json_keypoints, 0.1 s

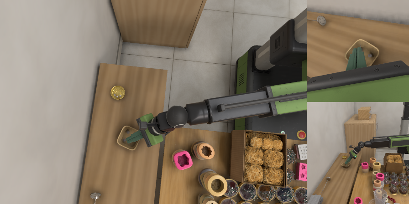R 323 -822 54, 36 -62 -70, -87 -50 0, 0. Camera 314 -737 964, -17 -1 -99, -11 99 1
{"arm": {"points": [280.3, -746.9, 137.9, 332.0, -816.4, 54.3, 314.5, -826.6, 54.3]}}

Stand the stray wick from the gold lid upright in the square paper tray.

{"arm": {"points": [280.9, -747.3, 135.9, 332.1, -816.3, 51.6, 314.8, -826.3, 51.7]}}
